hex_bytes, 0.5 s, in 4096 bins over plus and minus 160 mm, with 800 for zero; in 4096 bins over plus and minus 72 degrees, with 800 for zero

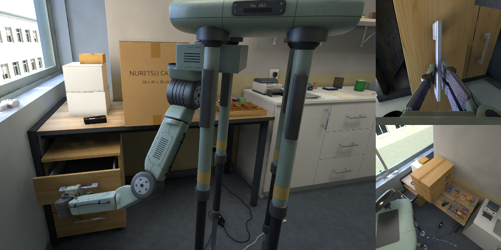R -526 692 989, -25 30 92, 8 96 -29, 10. Base. Camera 1194, 1 33 94, 100 -2 0

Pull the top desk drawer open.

7F498235A800800800FFF800800800
